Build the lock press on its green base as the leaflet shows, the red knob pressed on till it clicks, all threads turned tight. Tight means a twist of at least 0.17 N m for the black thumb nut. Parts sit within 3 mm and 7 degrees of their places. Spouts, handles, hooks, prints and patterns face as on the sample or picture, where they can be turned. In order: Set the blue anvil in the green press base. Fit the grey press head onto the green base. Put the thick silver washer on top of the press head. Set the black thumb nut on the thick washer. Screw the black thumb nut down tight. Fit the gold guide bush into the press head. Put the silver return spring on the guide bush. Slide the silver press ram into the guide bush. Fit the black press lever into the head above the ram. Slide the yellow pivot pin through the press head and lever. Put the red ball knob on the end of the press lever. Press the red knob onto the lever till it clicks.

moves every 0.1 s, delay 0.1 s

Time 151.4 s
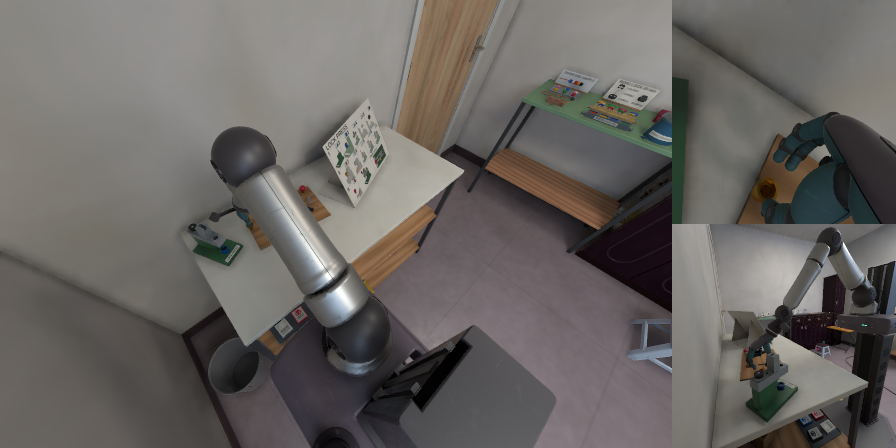C554 R415689394500600500447500585036t515521624i524572625m506573626r490540566l479539560e462566329

R504517499
R503512499
R502505500500501500500
hold
hold
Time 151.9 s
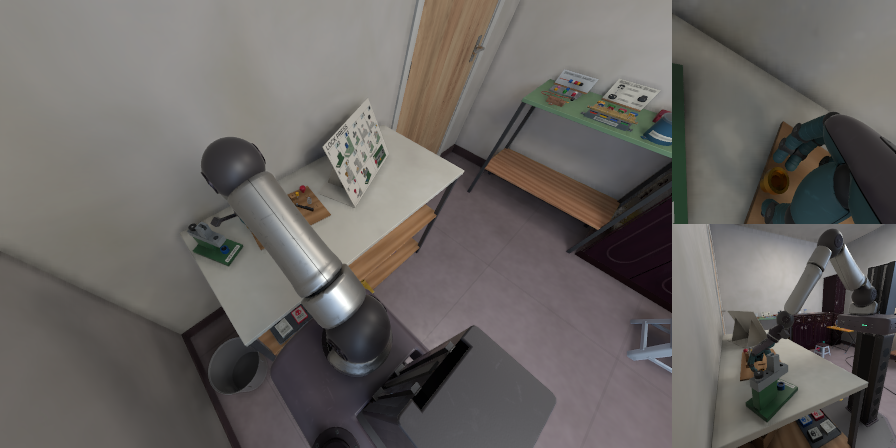C554 R416694394500600500451500587036t515521624i524572625m506573626r490540566l479539560e458569329

hold
Rt500506500i500495500m500495500
hold
Ri500495500m500495500
Rt500505500i500495500m500494500
Rt500503499i500498499m500498499
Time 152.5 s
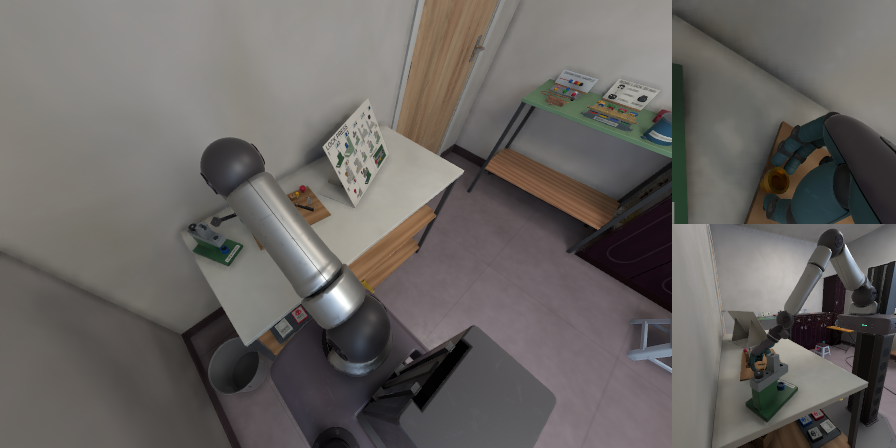C554 R416694394500600500451500587026t515527624i524567625m506567626r490540566l479539560e458569329

Rt501517495i499491498m500492497r500500498l500500498
Rt503528489i498486495m500487494r500500497
Ri498485496l501500497
Rr500500497l501501497
Rt503521493i497487496m499490496r500500497
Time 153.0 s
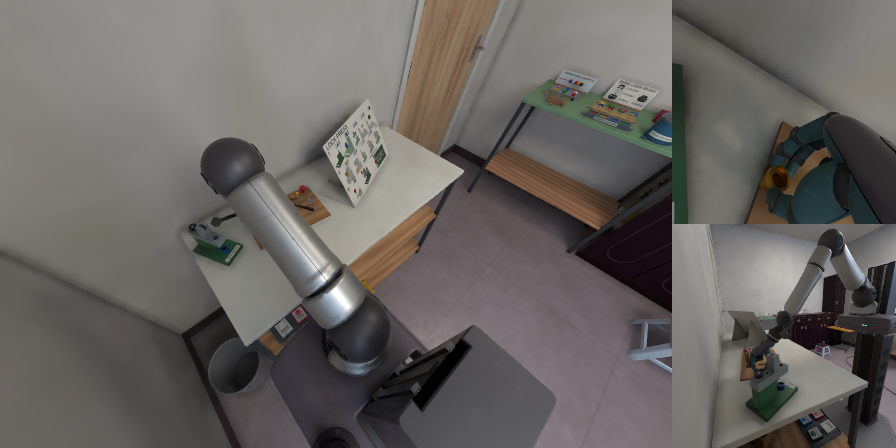C554 R416694394500600500451500587017t515532623i525565625m507563624r490540563l479539557e458569329

R501497500t502516495i498490497m499492497l501501498
R501493500t502514496i498491497m499493498r500500497l500500498
R501488500t502512496i499492497m500495498l500500498
R501484499t502510497i499493498r500501497l500500498
R501485499i499494498m500496498l500501498
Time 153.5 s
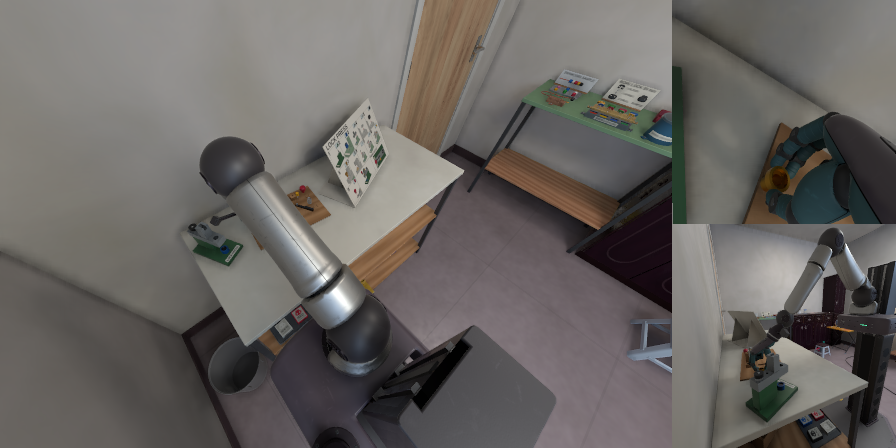C554 R416692394500600500451500587018t515531624i524564625m506563624r490540559l479540553e458567327

R501490500r500501498
R501495500t501511497i498493498r500501498
Rt501512497l500501499
Rt501513496i498492498m500495498r500501499
Rt501514496r499501499
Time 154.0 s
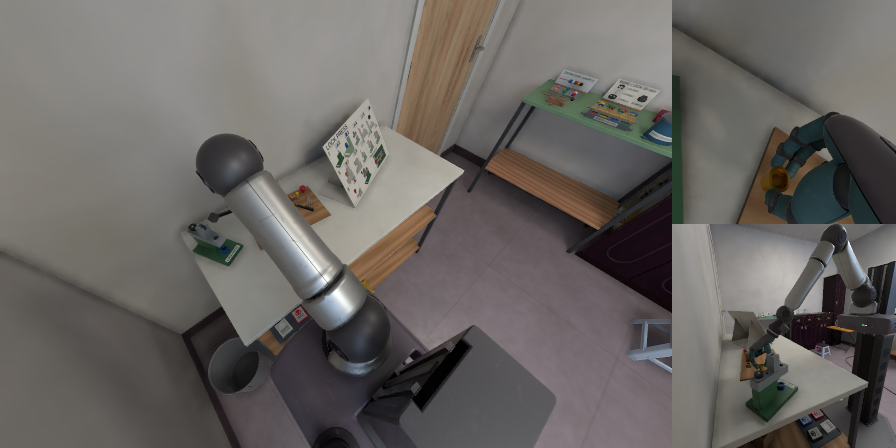C554 R416689394500600500451501587018t515531624i524565625m506563624r490542557l478541552e459565326

R500495498500501500500r499502499
R499488496501503501500t501513496
R495479490501507500500
R491471482501513500500
R485467474501518499500
